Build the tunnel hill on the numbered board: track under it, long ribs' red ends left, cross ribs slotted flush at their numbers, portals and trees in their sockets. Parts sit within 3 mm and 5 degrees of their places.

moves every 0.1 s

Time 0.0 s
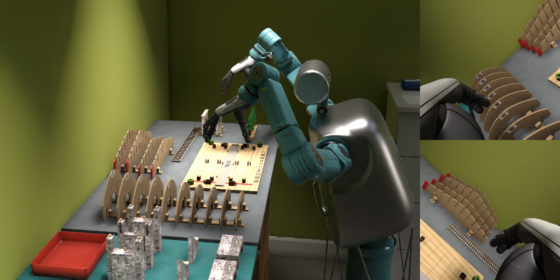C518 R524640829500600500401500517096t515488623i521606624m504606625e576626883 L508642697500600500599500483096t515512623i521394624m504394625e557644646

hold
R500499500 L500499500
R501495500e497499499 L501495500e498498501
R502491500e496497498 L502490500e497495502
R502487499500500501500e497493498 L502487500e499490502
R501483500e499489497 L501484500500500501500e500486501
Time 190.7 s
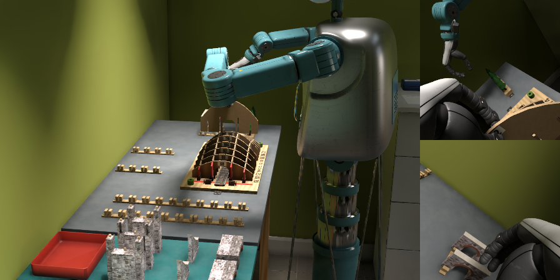C518 R524652890500600500406500535026t515527624i524567626m507567626e618596897 L514644802504600508476509403000t515462624i523446625m506448625e503606704

L501519500
L500521500
L500522500
L500522500
L500522500
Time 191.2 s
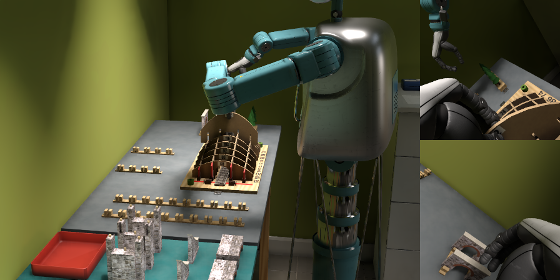C518 R524652890500600500406500535026t515527624i524567626m507567626e618596897 L514655802504600508476509403000t515462624i523446625m506448625e505612704

L500521500
L500520499
L500518500
L500511500
hold
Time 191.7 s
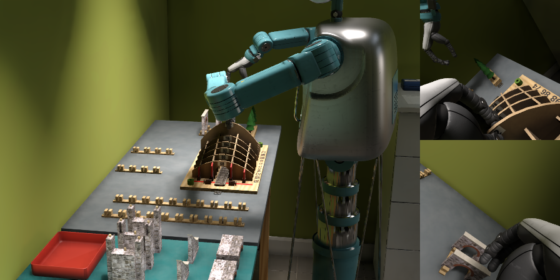C518 R524652890500600500406500535026t515527624i524567626m507567626e618596897 L514664802504600508476509403000t515462624i523446625m506448625e507617704

hold
hold
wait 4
L499508500
L499517500
L500521500e503506502
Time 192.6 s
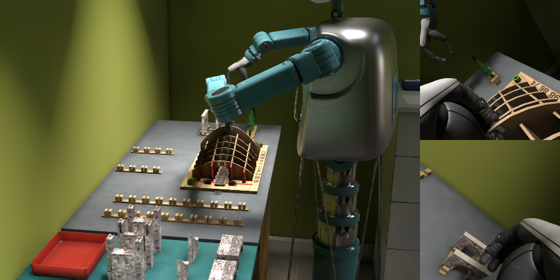C518 R524652890500600500406500535026t515527624i524567626m507567626e618596897 L513668802504600508476509403000t515462624i523446625m506448625e507618704

L501519500
L501512500
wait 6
L500501500
hold
hold
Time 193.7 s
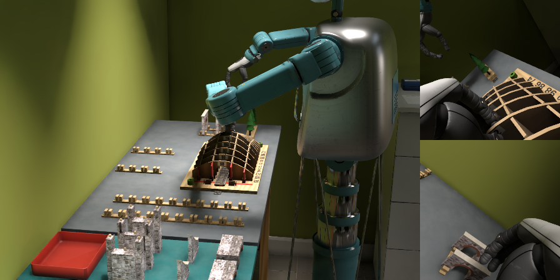C518 R524652890500600500406500535026t515527624i524567626m507567626e618596897 L514672802503600508476509403000t515462624i523446625m506448625e508620704

R494508504500498500500 L500500500t500495499i500502499m500503499
R487517507500496501500 Lt501500500i500501500m500501500
R480527511500494501500 L500499500t500501500i500499500m500499500
R476533514500493501500 L500498500t500502500i500498500m500498500
R474536515500492501500 L500492500t500502500i500497500m500497500
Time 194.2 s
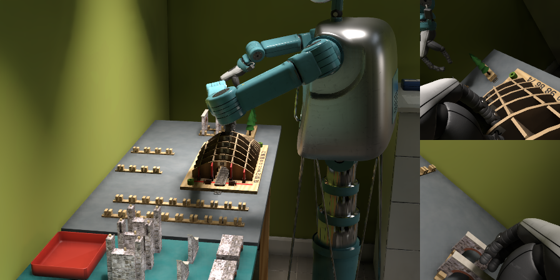C518 R515664895499600500403500526026t515527624i524567626m507567626e611600896 L514672802504600508476509403003t515464624i524445625m507446626e508620704

R475535515501492501500 L499485500t500503500i500497500m500497500
R479528512501494502500 L500478500t500505500i500494500m500493500
R485521509501495502500 L499474498500499500500t500503500
R492511505 L492475487499494500500
L484479475499488500500
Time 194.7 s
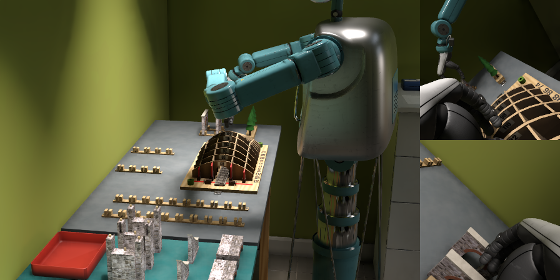C518 R507675900498600500402497517026t515527624i524567626m507567626e601607893 L511660798503600508482508402014t515468624i524439625m507439626e506615701

L479486466499483500500
L477493462499482499500
L476496462499481499500
L475497462498481499500
L475496462498481500500e511489467
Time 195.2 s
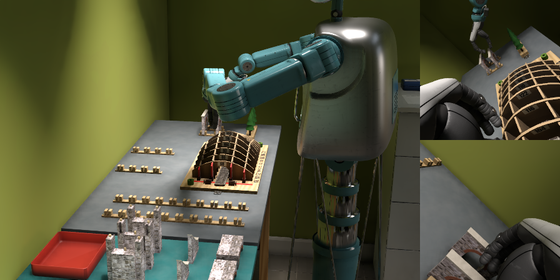C518 R507675900497600501402497517026t515527624i524567626m507567626e601607893 L498656778501600506516506402014t515468624i524438625m507439626e510610682

L476496461499481500500e512487468
L476496461499482499500
L475497461498482499500
L475496462498481500500
L476496462499481500500
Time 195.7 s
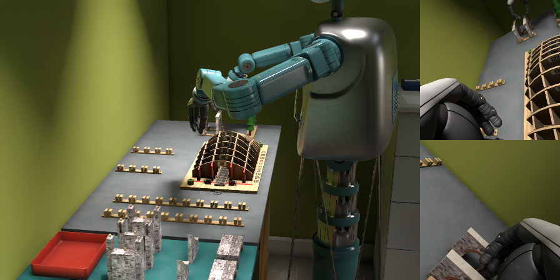C518 R507675900497600501402497517026t515527624i524567626m507567626e601607893 L485654758500600505549504413014t515468624i524438625m507439626e517605666

L476496461499481500500
L475496461498481499500
L475496462498481499500
L475496462499481500500
L476496461499481500500
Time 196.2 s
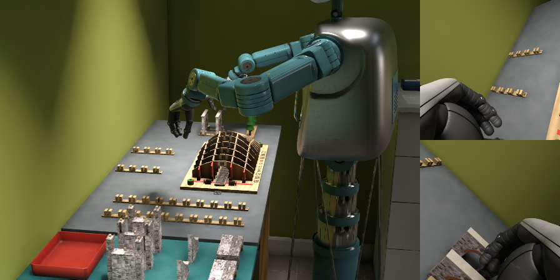C518 R507675900497600501402497517026t515527624i524567626m507567626e601607893 L471652737500600503576502435014t515468624i524438625m507439626e524600657

L476496461498481500500
L475496462498482500500
L476497464499482500500
L481497470499485500500
L486497478499489500500
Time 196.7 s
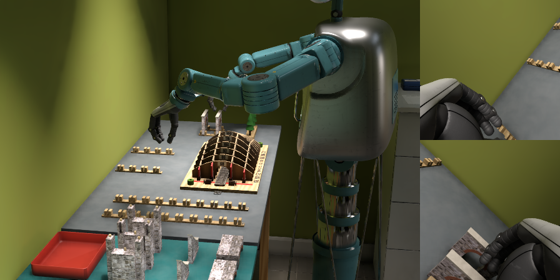C518 R507675900497600501402497517026t515527624i524567626m507567626e601607893 L460650719500600501592500461014t515468624i524438625m507439626e528597652

L492498488499494500500
hold
hold
hold
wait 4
R499507501
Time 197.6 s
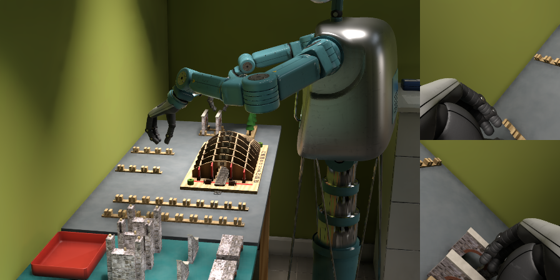C518 R507675900497600501402497517026t515527624i524567626m507567626e601607893 L458650717500600500593500465014t515468624i524438625m507439626e528597652

R499514501
R499517500
R499515500
R500509500 L501500500
hold
